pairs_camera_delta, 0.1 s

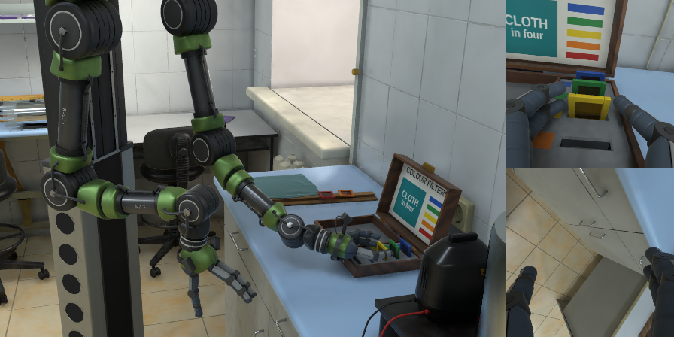R -68 299 1306, 47 88 9, 78 -37 -50, 126, tips 0 -75 146, 12 74 147, -12 74 147. L 336 206 1543, 95 8 30, 26 32 -91, 57, tips 0 38 145, 12 -37 147, -12 -37 147. Base. Camera 759, 1 -94 -33

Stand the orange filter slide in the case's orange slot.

R: position x=+0 y=+0 z=+0 index index_x=+0 index_y=+0 index_z=+0 middle middle_x=+0 middle_y=+0 middle_z=+0 | L: position x=-4 y=-25 z=+3 rotation rx=-3.8 ry=-2.4 rz=-0.1 grip=+5 thumb thumb_x=+0 thumb_y=+2 thumb_z=+0 index index_x=+0 index_y=-3 index_z=+0 middle middle_x=+0 middle_y=-2 middle_z=+0 | base forward=+0 left=+0 turn_left=+0.0
